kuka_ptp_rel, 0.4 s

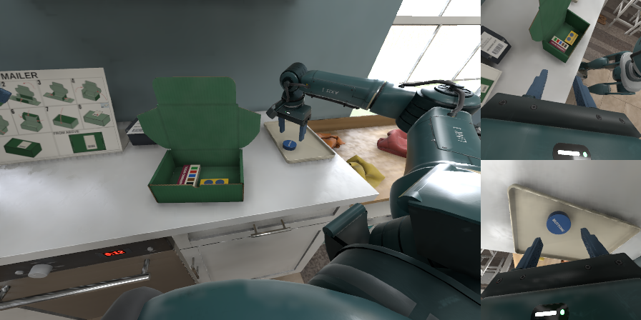R joints 108 70 -104 91 -99 96 -82, 466 -483 981, 4 -26 -96, 98 20 -2, 75. L joints 119 39 -95 65 -37 94 -62, 511 166 1210, -8 -64 -76, -99 13 -1, 50. Torso joints 358. Base. Head -31 40. Camera 103 -43 1296, 66 -39 -64, -51 -86 0

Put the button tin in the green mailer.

R: PTP_REL {A1 -3.93, A2 0.75, A3 -1.07, A4 1.20, A5 -1.53, A6 -4.52, A7 1.62}
